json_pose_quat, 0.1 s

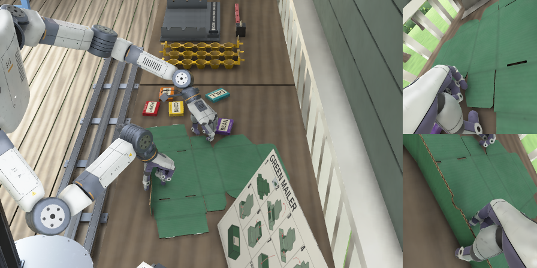R 498 -71 26, -18 -12 -98, 79 57 -22, 32, tips 16 14 127, 15 77 129, 6 45 63, -10 41 57, -22 41 52. L 660 187 0, 8 -10 -99, -58 81 -12, 28, tips 16 -17 107, 16 -77 108, 6 -43 74, -10 -41 66, -21 -39 59. Base. Camera 594 -1327 1135, 3 80 -59, 100 -5 -1
{"right": {"position": [0.498, -0.071, 0.026], "rotation": [0.050, -0.455, -0.884, 0.097], "gripper": 0.032, "thumb": [0.016, 0.014, 0.127], "index": [0.015, 0.077, 0.129], "middle": [0.006, 0.045, 0.063], "ring": [-0.010, 0.041, 0.057], "little": [-0.022, 0.041, 0.052]}, "left": {"position": [0.660, 0.187, 0.000], "rotation": [0.021, -0.307, 0.950, -0.059], "gripper": 0.028, "thumb": [0.016, -0.017, 0.107], "index": [0.016, -0.077, 0.108], "middle": [0.006, -0.043, 0.074], "ring": [-0.010, -0.041, 0.066], "little": [-0.021, -0.039, 0.059]}, "base": [0.000, 0.000, 0.000]}

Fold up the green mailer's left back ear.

{"right": {"position": [0.493, -0.076, 0.011], "rotation": [0.061, -0.454, -0.881, 0.116], "gripper": 0.041, "thumb": [0.015, 0.004, 0.127], "index": [0.015, 0.088, 0.128], "ring": [-0.011, 0.042, 0.057], "little": [-0.021, 0.042, 0.051]}, "left": {"position": [0.662, 0.179, -0.003], "rotation": [0.020, -0.306, 0.950, -0.058], "thumb": [0.017, -0.017, 0.107], "index": [0.016, -0.076, 0.108], "ring": [-0.010, -0.041, 0.065]}}
